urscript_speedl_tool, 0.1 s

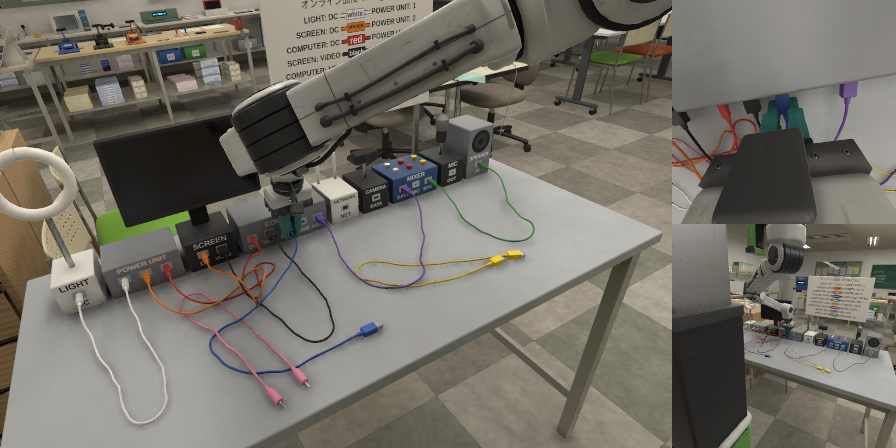R -142 523 825, -9 98 16, 88 0 47, 16. Base. Camera 1371, -4 53 85, 100 7 0

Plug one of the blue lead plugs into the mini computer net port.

speedl(in_tool([0.022, -0.001, 0.000, 0.00, 0.00, 0.00]), a=5)
rq_move(255)
set_base([0.000, 0.000, 0.00])
